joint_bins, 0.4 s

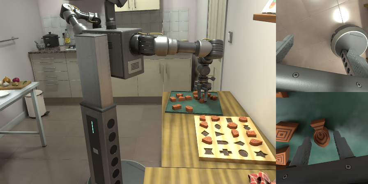R joints 82 49 -107 92 -67 -6 -33, 501 -392 819, 0 0 -100, -25 -97 0, 46. L joints -12 123 7 119 -68 25 129, 371 517 1097, 0 0 -100, 0 -100 0, 110. Torso joints 760. Base. Camera -939 -1059 1433, 71 62 -34, 65 -76 -5

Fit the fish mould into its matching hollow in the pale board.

126 127 128 125 130 127 126 106 128 128 128 128 128 128 128 255 128 128 128 128
